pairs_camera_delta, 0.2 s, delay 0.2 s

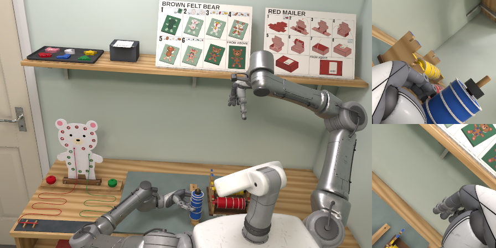R 192 -55 1181, -7 89 45, -18 -46 87, 104, tips 9 -10 133, 25 112 135, 6 113 135, -11 113 131. L 45 357 1386, 86 34 -38, -49 36 -79, 46, tips 14 -20 134, 26 -81 135, 7 -83 135, -11 -46 61. Base. Camera 1058, 7 -89 -46

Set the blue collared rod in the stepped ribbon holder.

R: position x=+0 y=+0 z=+0 thumb thumb_x=+0 thumb_y=+0 thumb_z=+0 middle middle_x=+0 middle_y=+0 middle_z=+0 | L: position x=+1 y=-18 z=-9 rotation rx=+0.2 ry=-0.3 rz=+0.6 grip=-15 thumb thumb_x=+1 thumb_y=-21 thumb_z=-4 index index_x=-1 index_y=+11 index_z=-2 middle middle_x=+0 middle_y=+12 middle_z=-3 ring ring_x=+0 ring_y=+0 ring_z=+0 | base forward=+0 left=+0 turn_left=+0.0
